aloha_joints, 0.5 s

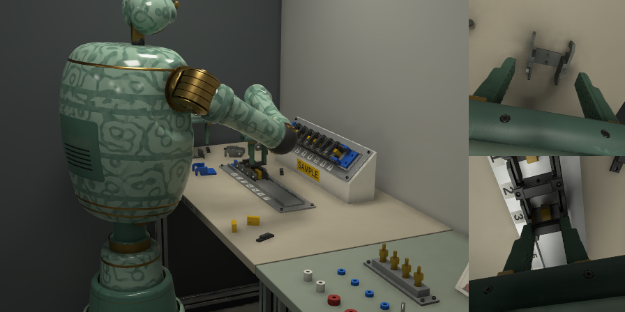R joints 61 18 -61 92 104 -132 -137, 478 -76 77, 1 1 -100, 92 -40 1, 33. L joints 79 44 -85 82 110 -100 131, 531 286 64, -2 1 -100, -88 47 2, 76. Torso joints 356. Base. Camera -1149 -1551 727, 69 67 -28, 70 -72 0
[1.380, 0.767, -1.475, 1.434, 1.911, -1.748, 2.293, 0.69, 1.071, 0.307, -1.063, 1.601, 1.823, -2.311, -2.396, 0.30, 0.356, 0.000, 0.000, 0.000]

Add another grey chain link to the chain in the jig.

[1.302, 0.741, -1.468, 1.369, 1.827, -1.656, 2.205, 0.69, 1.012, 0.294, -1.047, 1.562, 1.725, -2.257, -2.468, 0.00, 0.356, 0.000, 0.000, 0.000]
